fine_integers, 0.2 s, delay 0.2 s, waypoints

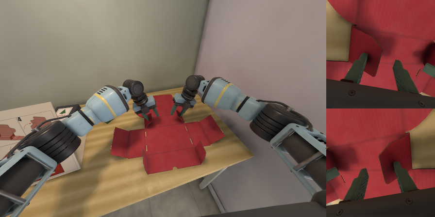R 631 -131 64, -2 35 -94, 7 -93 -35, 50. L 624 12 62, 3 -34 -94, 7 -94 34, 51. Base. Camera 198 -8 517, 73 -7 -68, -10 -100 0
63095,-13091,6371,-27805,-1006,97,4964,62438,1151,6167,27966,1074,177,5056,0,0,0

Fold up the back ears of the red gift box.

63013,-12653,3335,-27675,-964,80,4966,62366,741,3121,27823,1051,244,5053,-43,47,1
